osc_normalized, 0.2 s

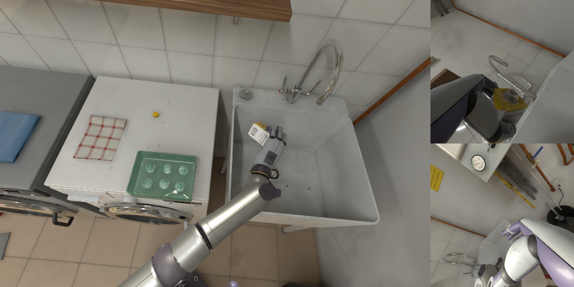R 365 -159 1157, 98 17 -13, 11 -92 -39, 106, tips 16 -12 136, 28 115 137, 6 116 138, -18 116 134. L 825 -120 956, 81 19 -56, -59 24 -77, 49, tips 19 -18 137, 25 -84 138, 6 -83 138, -14 -81 133. Camera 392 -26 1593, 46 12 -88, 37 -93 6

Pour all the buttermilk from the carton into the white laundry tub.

[0.000, 0.000, 0.000, 0.000, 0.000, 0.000, -1.00, 0.000, 0.000, 0.000, 0.000, 0.000, 0.000, 0.000, 0.000, 0.000, 0.000, 0.000, 0.000, -0.024, -0.024, -0.030, -0.418, 0.114, 0.033, 0.35, 0.000, 0.000, 0.000, 0.000, 0.000, 0.000, 0.000, 0.000, 0.000, 0.000, 0.000, 0.000]
